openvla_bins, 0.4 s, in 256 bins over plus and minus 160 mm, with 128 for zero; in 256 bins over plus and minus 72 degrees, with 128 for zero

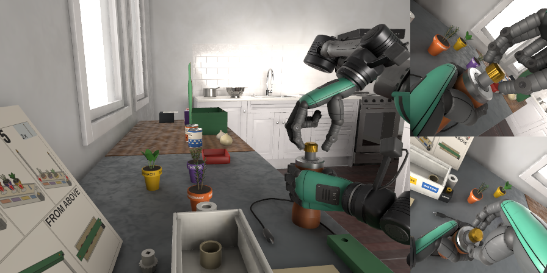R 219 14 541, -5 98 19, -98 -8 16, 33, tips 15 23 124, 24 71 125, 6 71 125, -10 40 65, -21 38 59. L 221 72 598, 11 -17 98, 99 1 -11, 9, tips 16 -34 122, 21 -61 124, 4 -53 123, -12 -59 122, -27 -66 108. Base. Camera 299, -1 -98 -20

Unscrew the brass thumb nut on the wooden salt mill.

129 128 128 129 180 139 70 128 130 128 128 126 128 128 126 128 128 128 128 128 128 128 128 128 128 128 128 128 0 128 128 128 128 128 128 128 128 128 128 128 128 128 128 128 128 128 128
